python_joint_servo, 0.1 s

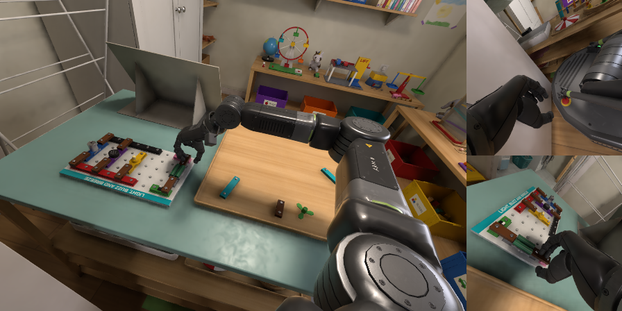R joints 93 73 -86 103 88 -48 -2, 536 -326 805, 3 1 -100, 85 52 3, 25, tips 15 25 124, 23 65 124, 6 66 124, -10 40 66, -21 39 59. L joints -55 23 1 96 128 -27 -127, 22 256 439, 5 -17 -98, -84 53 -13, 31, tips 15 -23 124, 21 -70 126, 4 -70 125, -12 -71 122, -28 -73 109. Torso joints 160. Base. Head -45 34. Camera 150 -62 1246, 47 -59 -66, -69 -71 14
right.servo_j([1.620, 1.272, -1.495, 1.795, 1.534, -0.840, -0.038])
right.gripper.move(0.025)
right.move_thumb(0.015, 0.025, 0.124)
right.move_index(0.023, 0.065, 0.124)
right.move_middle(0.006, 0.066, 0.124)
right.move_ring(-0.010, 0.040, 0.066)
right.move_little(-0.021, 0.039, 0.059)
left.servo_j([-0.952, 0.405, 0.025, 1.673, 2.228, -0.466, -2.223])
left.gripper.move(0.031)
left.move_thumb(0.015, -0.023, 0.124)
left.move_index(0.021, -0.070, 0.126)
left.move_middle(0.004, -0.070, 0.125)
left.move_ring(-0.012, -0.071, 0.122)
left.move_little(-0.028, -0.073, 0.109)
torso.move(0.160)
base.move(0.000, 0.000, 0.000)
head.move(-0.785, 0.594)

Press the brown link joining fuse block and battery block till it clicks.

right.servo_j([1.608, 1.263, -1.509, 1.785, 1.527, -0.844, -0.040])
right.gripper.move(0.032)
right.move_index(0.023, 0.073, 0.126)
right.move_middle(0.007, 0.071, 0.126)
left.servo_j([-0.955, 0.408, 0.025, 1.681, 2.228, -0.461, -2.219])
torso.move(0.159)
